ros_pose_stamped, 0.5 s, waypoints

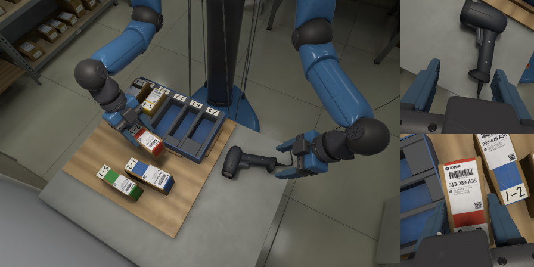R 556 -188 980, 22 38 -90, 87 -49 0, 52. L 589 226 986, -2 -50 -87, -100 4 0, 70. Base. Camera 848 59 1604, -45 -10 -89, -15 99 -4
right_pose: {position: {x: 0.5560, y: -0.1881, z: 0.9797}, orientation: {x: -0.842, y: -0.491, z: -0.196, w: 0.111}}
right_gripper: {position: 0.0525}
left_pose: {position: {x: 0.5892, y: 0.2259, z: 0.9857}, orientation: {x: 0.670, y: -0.696, z: 0.177, w: 0.188}}
left_gripper: {position: 0.0700}
base: {forward: 0.0000, left: 0.0000, turn_left: 0.000}

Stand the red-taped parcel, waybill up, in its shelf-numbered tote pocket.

right_pose: {position: {x: 0.5111, y: -0.1164, z: 1.0121}, orientation: {x: -0.958, y: -0.178, z: -0.222, w: 0.041}}
right_gripper: {position: 0.0430}
left_pose: {position: {x: 0.5886, y: 0.2261, z: 0.9863}, orientation: {x: 0.670, y: -0.696, z: 0.177, w: 0.187}}
base: {forward: 0.0000, left: -0.0001, turn_left: 0.000}
